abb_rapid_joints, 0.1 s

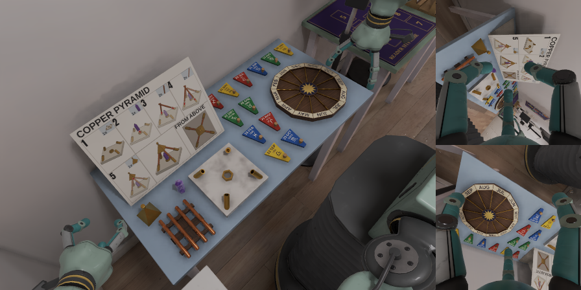R joints 112 57 -95 119 -113 118 113, 403 -272 245, 0 0 -100, 0 100 0, 142, tips 0 -82 147, 71 41 147, -71 41 147. L joints 57 92 -47 84 -77 70 -20, 490 557 267, 67 -38 -64, 74 36 57, 59, tips 0 38 147, 32 -19 147, -32 -19 147. Torso joints 296. Base. Camera 164 454 876, 43 -32 -84, -67 -74 -7
T_ROB_R: MoveAbsJ [112.2,56.9,-94.6,119.4,-112.6,118.5,113.1], vmax, fine, tool0;
T_ROB_R: g_MoveTo 142.1;
T_ROB_R: Set_thumb [0.0,-81.8,146.7];
T_ROB_R: Set_index [70.7,40.8,146.7];
T_ROB_R: Set_middle [-70.7,40.8,146.7];
T_ROB_L: MoveAbsJ [57.3,91.7,-47.4,84.3,-77.3,70.4,-19.8], vmax, fine, tool0;
T_ROB_L: g_MoveTo 59.0;
T_ROB_L: Set_thumb [0.0,37.7,146.8];
T_ROB_L: Set_index [32.2,-18.8,147.0];
T_ROB_L: Set_middle [-32.4,-19.0,146.8];
Set_torso [296.0];
Set_base [0.0,0.0,0.0];

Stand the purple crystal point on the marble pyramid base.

T_ROB_R: MoveAbsJ [112.2,56.9,-94.6,119.5,-112.6,118.5,113.1], vmax, fine, tool0;
T_ROB_L: MoveAbsJ [59.3,81.5,-46.6,82.8,-88.2,77.4,-7.2], vmax, fine, tool0;
T_ROB_L: g_MoveTo 58.9;
T_ROB_L: Set_thumb [0.0,37.7,146.9];
T_ROB_L: Set_index [32.5,-19.1,147.1];
T_ROB_L: Set_middle [-32.5,-19.1,147.1];
Set_base [0.1,0.2,0.0];
